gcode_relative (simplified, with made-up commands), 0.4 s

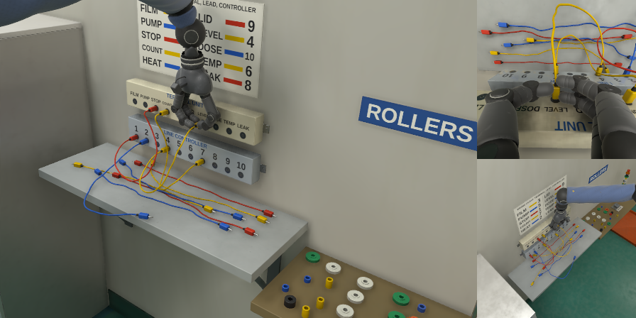R 967 -192 210, 11 3 -99, -14 99 1, 5, tips 0 -16 159, 15 8 160, -15 15 160. Base. Camera 163 -1105 697, 66 61 -43, 70 -72 5

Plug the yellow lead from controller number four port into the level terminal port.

G91 G1 X-2.5 Y-1.1 Z-1.9 A0.0 B0.0 C0.0 S0.0
M100 (base) 0.1 0.0 0.0
